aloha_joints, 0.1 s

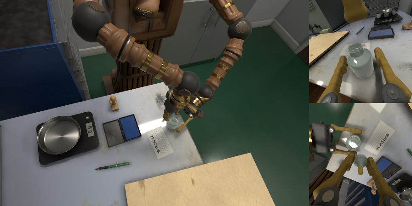R joints 102 9 64 68 -70 -72 -144, 554 -49 130, 1 0 -100, 30 -96 0, 31. L joints 78 21 54 70 59 -32 24, 562 -20 35, 33 -91 -24, -94 -34 0, 73. Torso joints 356. Camera 758 -288 733, -39 28 -88, 35 93 14
[1.359, 0.358, 0.938, 1.227, 1.035, -0.558, 0.413, 0.73, 1.778, 0.153, 1.109, 1.181, -1.221, -1.251, -2.514, 0.31, 0.356]

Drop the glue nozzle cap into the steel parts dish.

[1.361, 0.357, 0.932, 1.222, 1.031, -0.565, 0.421, 1.00, 1.836, 0.338, 1.092, 1.357, -1.240, -1.247, -2.365, 0.20, 0.356]
